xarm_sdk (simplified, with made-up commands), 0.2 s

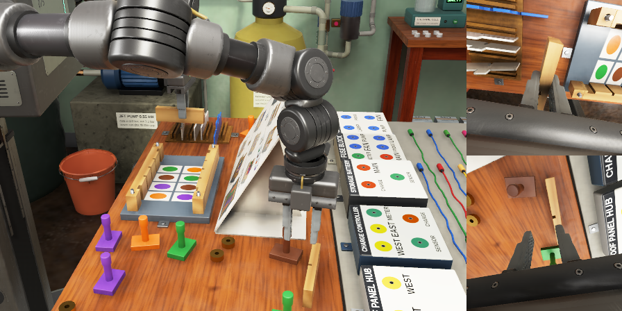R 629 -385 107, 0 1 -100, 97 -26 -1, 34. L 384 165 118, 0 0 -100, -21 -98 0, 15. Base. Camera 507 -1091 624, 1 89 -45, 100 -2 -2
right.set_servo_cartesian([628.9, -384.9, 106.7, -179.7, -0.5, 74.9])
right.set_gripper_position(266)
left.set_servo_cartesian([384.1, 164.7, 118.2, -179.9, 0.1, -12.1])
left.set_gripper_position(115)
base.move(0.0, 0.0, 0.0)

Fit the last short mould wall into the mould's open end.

right.set_servo_cartesian([656.8, -378.6, 106.7, -180.0, 0.0, 74.5])
left.set_servo_cartesian([383.9, 164.8, 118.4, -179.9, 0.2, -12.1])
left.set_gripper_position(3)
base.move(0.1, 0.0, 0.0)
